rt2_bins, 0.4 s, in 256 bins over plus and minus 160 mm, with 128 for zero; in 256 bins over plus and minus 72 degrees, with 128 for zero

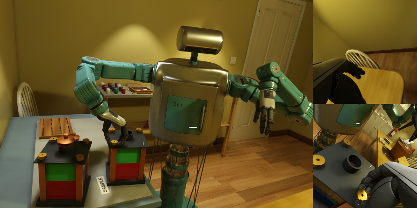R 496 -252 980, 0 -1 -100, -35 94 -1, 18, tips 15 30 124, 24 63 125, 7 63 125. L 379 285 1100, 0 0 -100, -100 0 0, 96, tips 15 12 123, 21 -106 124, 4 -106 125. Base. Camera 1240 -11 1384, -95 -12 -29, -16 98 11

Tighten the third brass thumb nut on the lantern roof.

0 128 128 128 128 128 52 247 128 129 128 128 127 127 127 126 128 128 128 128 128 128 128 0 128 128 128 128 128 128 128 128 128 128 128 128
